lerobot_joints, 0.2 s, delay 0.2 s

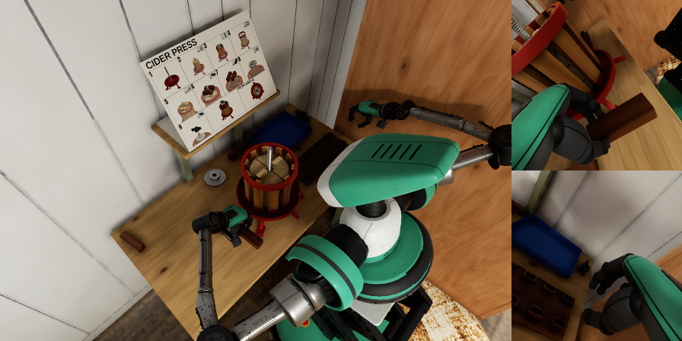R joints 76 138 -73 135 102 -21 1, 383 -465 217, 28 -2 -96, 96 -2 28, 28, tips 15 25 124, 24 68 125, 6 68 125, -10 40 66, -22 39 59. L joints 70 81 -58 123 118 -66 -51, 399 195 150, -6 -7 -100, -8 99 -7, 27, tips 15 -26 124, 24 -68 125, 6 -68 125, -10 -42 56, -22 -42 51. Torso joints 151. Base. Camera 2 517 1168, 43 -42 -80, -72 -70 -1
{"right_j1.pos": 76.4, "right_j2.pos": 137.8, "right_j3.pos": -72.7, "right_j4.pos": 135.2, "right_j5.pos": 101.5, "right_j6.pos": -20.6, "right_j7.pos": 1.1, "right_grip.pos": 29, "right_thumb_x.pos": 14.9, "right_thumb_y.pos": 25.4, "right_thumb_z.pos": 124.4, "right_index_x.pos": 23.8, "right_index_y.pos": 67.9, "right_index_z.pos": 125.0, "right_middle_x.pos": 6.1, "right_middle_y.pos": 68.2, "right_middle_z.pos": 125.3, "right_ring_x.pos": -9.9, "right_ring_y.pos": 40.1, "right_ring_z.pos": 65.9, "right_little_x.pos": -21.6, "right_little_y.pos": 39.4, "right_little_z.pos": 59.0, "left_j1.pos": 70.0, "left_j2.pos": 80.8, "left_j3.pos": -57.6, "left_j4.pos": 122.8, "left_j5.pos": 118.0, "left_j6.pos": -66.0, "left_j7.pos": -50.9, "left_grip.pos": 28, "left_thumb_x.pos": 14.7, "left_thumb_y.pos": -26.1, "left_thumb_z.pos": 124.1, "left_index_x.pos": 23.5, "left_index_y.pos": -68.1, "left_index_z.pos": 125.2, "left_middle_x.pos": 5.7, "left_middle_y.pos": -68.0, "left_middle_z.pos": 124.7, "left_ring_x.pos": -10.2, "left_ring_y.pos": -42.2, "left_ring_z.pos": 56.3, "left_little_x.pos": -21.9, "left_little_y.pos": -41.6, "left_little_z.pos": 51.0, "t1.pos": 151.4, "forward.pos": 0.0, "left.pos": 0.0, "turn_left.pos": 0.0}

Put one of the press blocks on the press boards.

{"right_j1.pos": 76.4, "right_j2.pos": 137.7, "right_j3.pos": -72.7, "right_j4.pos": 135.2, "right_j5.pos": 101.5, "right_j6.pos": -20.6, "right_j7.pos": 1.2, "right_grip.pos": 29, "right_thumb_x.pos": 15.0, "right_thumb_y.pos": 24.9, "right_thumb_z.pos": 124.4, "right_index_x.pos": 23.7, "right_index_y.pos": 67.9, "right_index_z.pos": 124.9, "right_middle_x.pos": 6.1, "right_middle_y.pos": 67.5, "right_middle_z.pos": 125.1, "right_ring_x.pos": -10.0, "right_ring_y.pos": 40.0, "right_ring_z.pos": 65.9, "right_little_x.pos": -21.3, "right_little_y.pos": 39.4, "right_little_z.pos": 58.4, "left_j1.pos": 75.2, "left_j2.pos": 86.1, "left_j3.pos": -51.8, "left_j4.pos": 130.2, "left_j5.pos": 115.4, "left_j6.pos": -62.5, "left_j7.pos": -26.5, "left_grip.pos": 12, "left_thumb_x.pos": 16.1, "left_thumb_y.pos": -44.1, "left_thumb_z.pos": 119.1, "left_index_x.pos": 22.5, "left_index_y.pos": -58.6, "left_index_z.pos": 122.4, "left_middle_x.pos": 5.4, "left_middle_y.pos": -59.6, "left_middle_z.pos": 121.9, "left_ring_x.pos": -10.6, "left_ring_y.pos": -41.9, "left_ring_z.pos": 56.7, "left_little_x.pos": -21.4, "left_little_y.pos": -41.4, "left_little_z.pos": 51.2, "t1.pos": 151.3, "forward.pos": 0.0, "left.pos": 0.0, "turn_left.pos": 0.0}
